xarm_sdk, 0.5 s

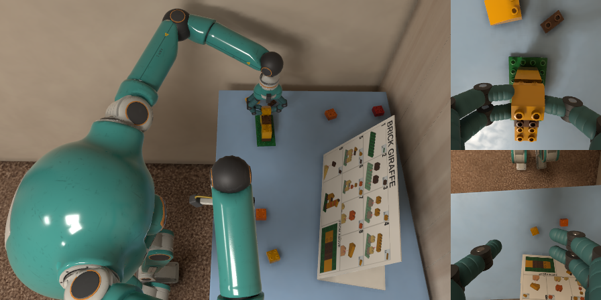R 365 -75 354, 0 0 -100, 0 100 0, 55, tips 0 -37 145, 12 35 146, -12 35 146. L 466 439 75, -1 0 -100, 100 3 -1, 25, tips 0 24 129, 12 -19 130, -12 -19 130. Base. Camera 378 -420 1253, -3 51 -86, 100 3 -2
right.set_servo_cartesian([365.0, -75.0, 354.3, 179.8, 0.1, 179.9])
right.set_gripper_position(373)
right.move_thumb(0.0, -37.2, 145.0)
right.move_index(11.5, 35.3, 146.1)
right.move_middle(-11.5, 35.3, 146.1)
left.set_servo_cartesian([466.1, 438.6, 74.8, -179.4, 0.2, 91.7])
left.set_gripper_position(172)
left.move_thumb(0.0, 23.7, 129.0)
left.move_index(11.5, -19.1, 130.2)
left.move_middle(-11.5, -18.7, 130.3)
base.move(0.0, 0.0, 0.0)

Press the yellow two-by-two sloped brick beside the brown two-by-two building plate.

right.set_gripper_position(376)
right.move_thumb(0.0, -37.7, 145.2)
right.move_index(11.5, 35.7, 146.2)
right.move_middle(-11.5, 35.7, 146.2)
left.set_servo_cartesian([466.0, 439.1, 69.5, -179.3, 0.2, 91.7])
left.set_gripper_position(71)
left.move_thumb(0.0, 5.5, 119.4)
left.move_index(11.5, -4.1, 123.6)
left.move_middle(-11.5, -3.5, 123.0)
